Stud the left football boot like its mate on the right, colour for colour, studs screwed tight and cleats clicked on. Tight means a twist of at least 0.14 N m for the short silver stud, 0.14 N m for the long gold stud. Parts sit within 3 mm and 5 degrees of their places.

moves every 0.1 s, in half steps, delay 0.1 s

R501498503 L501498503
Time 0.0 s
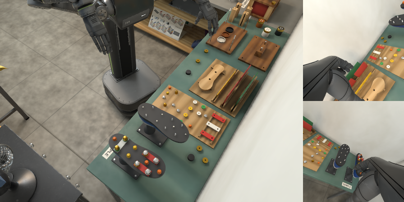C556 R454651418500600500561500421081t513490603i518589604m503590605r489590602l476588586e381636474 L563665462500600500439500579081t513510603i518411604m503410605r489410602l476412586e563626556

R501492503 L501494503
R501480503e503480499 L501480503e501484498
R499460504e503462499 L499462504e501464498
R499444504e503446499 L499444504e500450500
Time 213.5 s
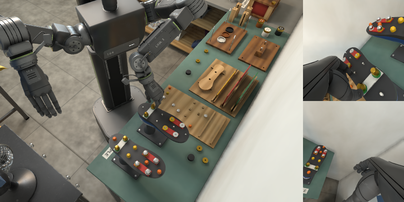C556 R429635339500600500553500415081t513490603i518589604m503590605r489590602l476588586e362620402 L504698377500600500427500569015t512480604i512442606m505463562r492466555l482466549e538620439

L477496467497458500500e452526457
L475498468497458500500e451528458
L478500474497464500500e447520466
L483504480500472500500e449510475
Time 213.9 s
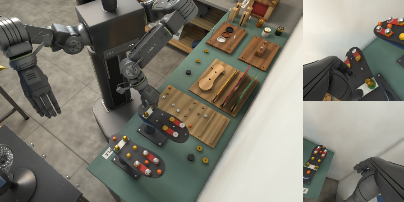C556 R429635339500600500553500415081t513490603i518589604m503590605r489590602l476588586e362620402 L501698371500600500413500550015t512480604i512442606m505463562r492466555l482466549e529622433

L490510488500478500500e457508481
L495520494500482500500e469512482
L499528498500484500500e477516483
L500530500500486500500
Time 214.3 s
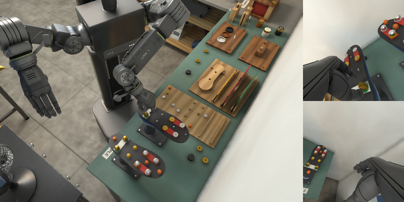C556 R429635339500600500553500415081t513490603i518589604m503590605r489590602l476588586e362620402 L498699368500600500407500536015t512480604i512442606m505463562r492466555l482466549e522624430

L500526503500490500500
hold
hold
hold
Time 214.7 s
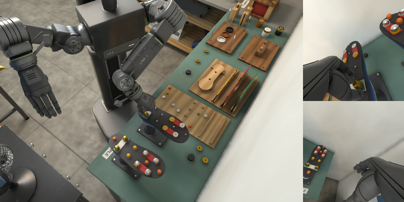C556 R429635339500600500553500415081t513490603i518589604m503590605r489590602l476588586e362620402 L498704368500600501405500530015t512480604i512442606m505463562r492466555l482466549e520626427

hold
L500500503t500495500i500506499l501501501
hold
Lt500495500
L500498503498502501500t501496499i501505499
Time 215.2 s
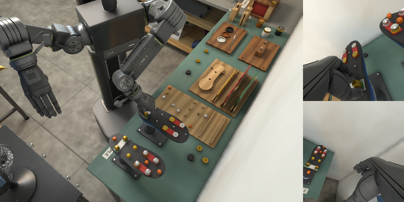C556 R429635339500600500553500415081t513490603i518589604m503590605r489590602l476588586e362620402 L498704368500600500405500530010t512477605i513446605m505463562r492466555l482467550e520627427

Lt502483494i503516494m500500498r500500498l500500498
L501498504500504500500t503475489i504524489m500500497
L500498503500514500500t503476490r500500498l501500498e514506501
L500498503500526500500t504474489i504525488m500500497r500500498l501500498e530510504
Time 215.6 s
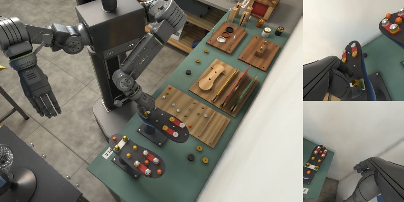C556 R429635339500600500553500415081t513490603i518589604m503590605r489590602l476588586e362620402 L498704368500600500405500531005t512474604i514449604m505463560r492466554l482467549e520626427

L501498502500534500500t504474488i503526487r500500498e541514504
L503498503500536500500t504475489i503525488m500500497r500500498l500500498e546518505
L501498504500538500500t503478491i504521490r500500498l500500498e548520506
L501498504498538501500t502482493i503517493m500500498r500500498e549522508
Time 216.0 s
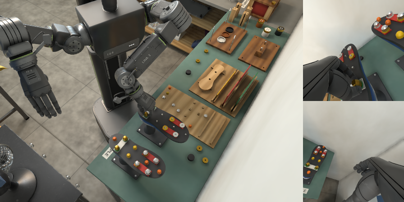C556 R429635339500600500553500415081t513490603i518589604m503590605r489590602l476588586e362620402 L498704368500600500411500546005t513474604i513450604m505463557r492466552l483467547e526628428

L500498503498538501500t500486495i502513495m500500498r500500498l500500498
L500498503498536501500t499489497i502510497m500500498r500500498
L500498503500530500500t498491497i501508497m500500498r500499498l500499499
L500498503500522500500m500499498l500499499
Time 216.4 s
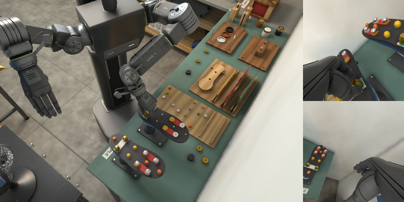C556 R429635339500600500553500415081t513490603i518589604m503590605r489590602l476588586e362620402 L498704368500600500423500564005t515474604i513449605m505463554r492466549l482467544e533631430

L501498502500516500500t498492498
L501498502500514500500t498487496i502514495r499499499l500499499
L501498504500512500500t499479492i504521491
L501498504500514500500t500476490i504523489
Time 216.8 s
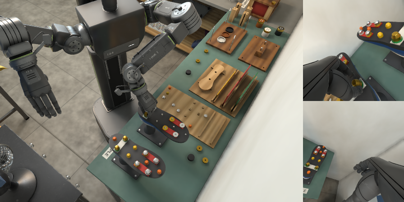C556 R429635339500600500553500415081t513490603i518589604m503590605r489590602l476588586e362620402 L498704368500600500431500573006t514474604i513449605m505462552r492465548l482466543e535631431

L501498504498520501500t500475490i505523489
L501498502498528501500t500476490i504523489
L501498502500534500500t500477491i504522490
L503498503500538500500t500474489i505525488
